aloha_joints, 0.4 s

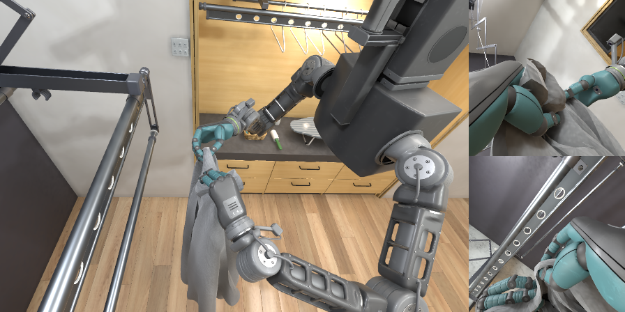R joints 23 14 -32 125 9 -46 102, 538 34 1570, 34 94 -6, 94 -34 7, 2, tips 14 41 121, 20 61 122, 3 54 129, -12 49 121. L joints 33 44 -28 103 -38 42 108, 537 92 1549, 22 -88 -41, -13 39 -91, 0, tips 21 -35 123, 21 -51 126, 4 -49 127, -11 -45 120. Torso joints 746. Base. Camera 640 429 2015, -28 -62 -73, -95 31 11
[0.582, 0.771, -0.497, 1.805, -0.656, 0.732, 1.876, 0.00, 0.021, -0.035, 0.123, 0.021, -0.051, 0.126, 0.004, -0.049, 0.127, -0.011, -0.045, 0.120, 0.395, 0.251, -0.550, 2.189, 0.160, -0.803, 1.779, 0.02, 0.014, 0.041, 0.121, 0.020, 0.061, 0.122, 0.003, 0.054, 0.129, -0.012, 0.049, 0.121, 0.746, 0.000, 0.000, 0.000]

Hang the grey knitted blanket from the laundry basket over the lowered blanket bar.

[0.605, 0.786, -0.510, 1.806, -0.671, 0.734, 1.889, 0.00, 0.021, -0.074, 0.101, 0.018, -0.023, 0.111, 0.006, -0.034, 0.117, -0.011, -0.043, 0.119, 0.405, 0.250, -0.540, 2.199, 0.169, -0.803, 1.784, 0.00, 0.021, 0.073, 0.102, 0.020, 0.054, 0.120, 0.006, 0.033, 0.117, -0.011, 0.045, 0.119, 0.747, 0.000, 0.000, 0.000]
